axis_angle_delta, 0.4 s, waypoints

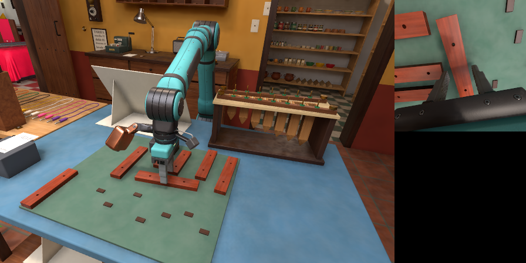R 831 -145 823, 0 1 -100, 98 -17 0, 47. Base. Camera 1351 -55 1248, -88 -1 -47, -3 100 4

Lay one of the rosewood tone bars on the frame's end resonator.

position: -0.1 0.0 -2.0
